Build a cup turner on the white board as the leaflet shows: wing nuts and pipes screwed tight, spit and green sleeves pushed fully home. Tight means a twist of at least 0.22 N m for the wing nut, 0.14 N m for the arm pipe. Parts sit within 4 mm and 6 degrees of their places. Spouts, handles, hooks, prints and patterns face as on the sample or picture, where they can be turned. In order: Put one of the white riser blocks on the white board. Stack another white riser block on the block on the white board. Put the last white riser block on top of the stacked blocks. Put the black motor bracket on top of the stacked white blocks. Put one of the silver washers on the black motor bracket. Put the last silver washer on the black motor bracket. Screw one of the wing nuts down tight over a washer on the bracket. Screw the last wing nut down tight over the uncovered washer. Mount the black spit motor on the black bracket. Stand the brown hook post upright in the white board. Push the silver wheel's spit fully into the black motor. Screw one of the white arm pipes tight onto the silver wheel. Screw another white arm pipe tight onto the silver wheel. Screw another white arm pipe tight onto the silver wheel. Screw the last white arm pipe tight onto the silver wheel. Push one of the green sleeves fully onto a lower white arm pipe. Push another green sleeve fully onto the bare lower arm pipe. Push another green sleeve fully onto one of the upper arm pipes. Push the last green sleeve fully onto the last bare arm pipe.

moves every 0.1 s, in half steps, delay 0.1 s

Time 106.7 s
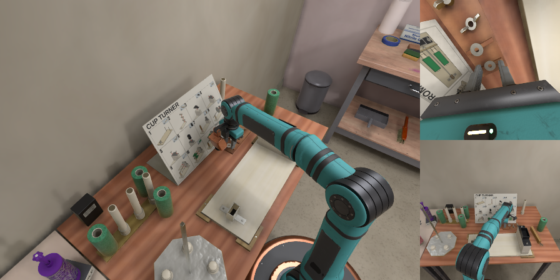C549 R529731447500600500564500423036

hold
R502498499500500500464
hold
hold
hold
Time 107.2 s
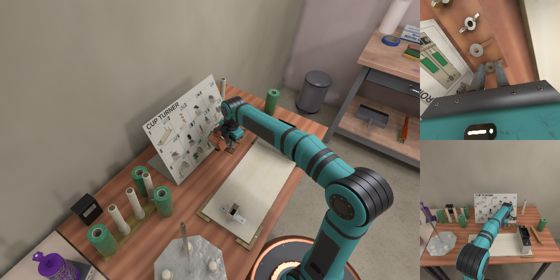C549 R529732447500600500564500423023

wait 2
R500484497
R503468497
R513436499500506500500
R528410505500516500500
R553386512500530500500
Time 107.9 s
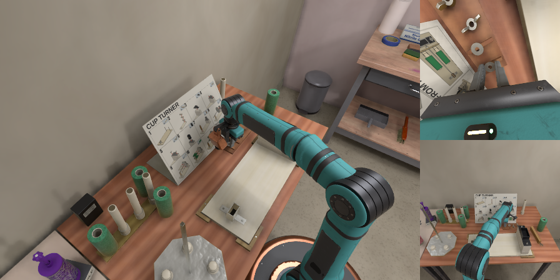C549 R530728447500600500564500423023

R577372518500542500500
R596364522500554500500
R605362522500558500500
R606368524502560499500
R601380523502556499500
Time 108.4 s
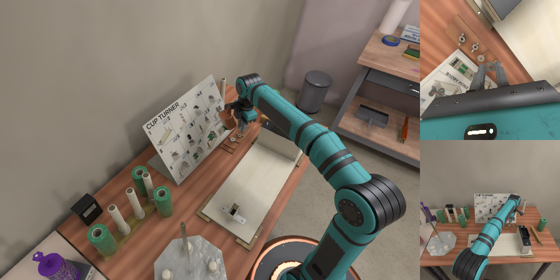C549 R544704451499600499539500408023

R582410518502548499500
R562446512500534500500
R538480507499520498500
R518502503
hold
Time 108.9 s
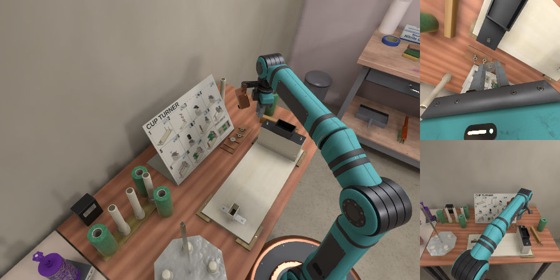C549 R559688455499600500510500401023

hold
hold
hold
R509500495
R517504495
R532512494
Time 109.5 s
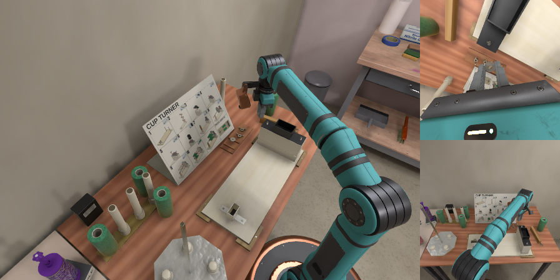C549 R560689455500600499509499400023

R544516493503500500500
R549520492
R547522493
R533522495
R520522496
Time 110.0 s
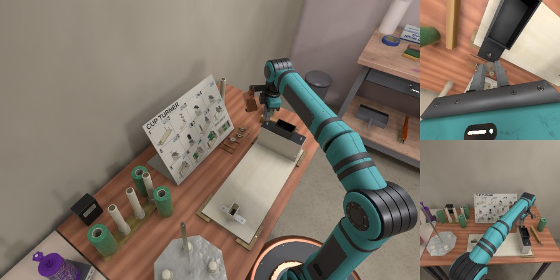C549 R568693454500600500509500400023

R509522498
R505520496
R503520497
R502518496
R502514499
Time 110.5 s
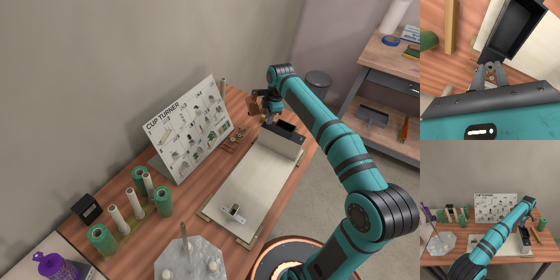C549 R570698454500600500509500400023

R500508497
hold
R500500497
hold
R502498499
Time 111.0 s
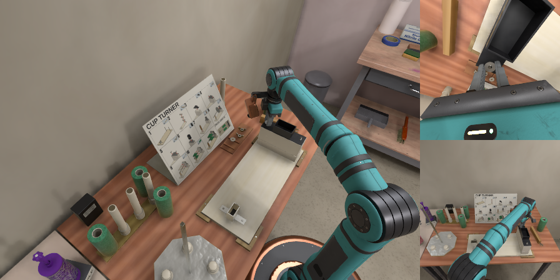C549 R570700454500600500509500400023

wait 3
R502500496
R502504496
R502506496
R502508499
R502506499
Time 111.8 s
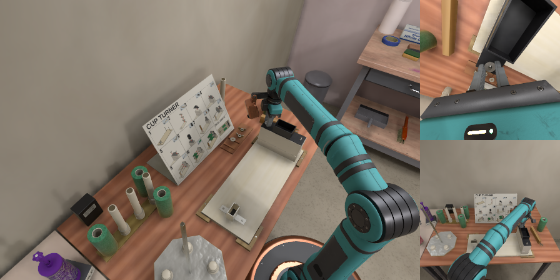C549 R570701454500600500509500400023

R502506499
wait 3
R500498497
hold
hold
R502498499500502500510
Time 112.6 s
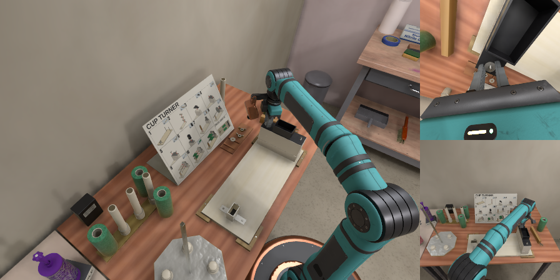C549 R570702454500600500509500400023

R503498497500502500505
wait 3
R500498497
hold
hold
R500498494
R501498492
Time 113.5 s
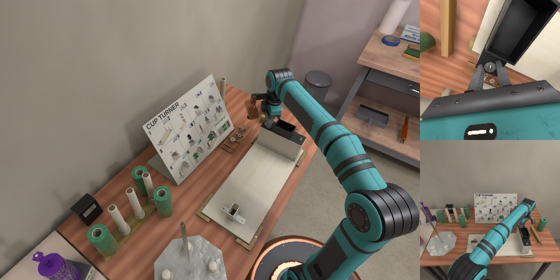C549 R570702454500600500508500400028

R502498490
R502498493
R502498499
R501498502
R501498507
